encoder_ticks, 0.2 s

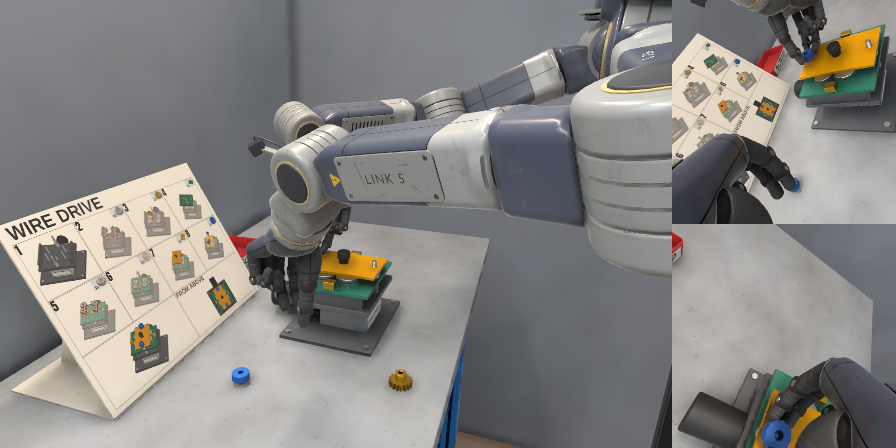R joints -10 68 -67 44 45 -110 145, 545 -6 140, 3 22 -97, -13 -97 -22, 22, tips 14 26 125, 24 63 126, 6 64 126, -10 40 66, -21 39 60. L joints 78 81 -104 102 93 -44 -27, 452 269 171, 0 0 -100, -71 70 0, 31, tips 15 -24 125, 24 -70 125, 6 -70 125, -10 -40 66, -22 -39 59. Torso joints 679. Base. Camera 194 794 486, 34 -88 -33, -93 -36 0
1936,2824,1291,2552,2558,802,3700,22,14,26,125,24,63,126,6,64,126,-10,40,66,-21,39,60,2938,2965,865,3207,3110,1548,1745,31,15,-24,125,24,-70,125,6,-70,125,-10,-40,66,-22,-39,59,679,0,0,2048

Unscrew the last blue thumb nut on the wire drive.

1952,2819,1272,2587,2547,813,3637,5,17,51,116,22,51,122,6,53,121,-10,40,63,-21,39,57,2938,2965,865,3208,3110,1548,1746,32,15,-24,125,24,-70,125,6,-70,125,-10,-40,65,-21,-39,59,679,0,0,2048
